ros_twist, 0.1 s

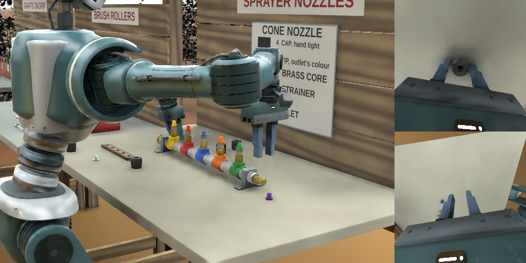R 382 -321 169, 0 0 -100, -99 -11 0, 28. L 615 496 21, 26 3 -96, 11 -99 0, 48. Base. Camera -441 -1351 499, 52 83 -21, 85 -53 0

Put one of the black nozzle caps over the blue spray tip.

right_twist: {linear: {x: 0.000, y: 0.000, z: 0.000}, angular: {x: 0.00, y: 0.00, z: 0.00}}
right_gripper: {position: 0.028}
left_twist: {linear: {x: 0.000, y: 0.000, z: 0.000}, angular: {x: 0.00, y: 0.00, z: 0.00}}
left_gripper: {position: 0.008}
cmd_vel: {linear: {x: 0.000, y: 0.000}, angular: {z: 0.00}}
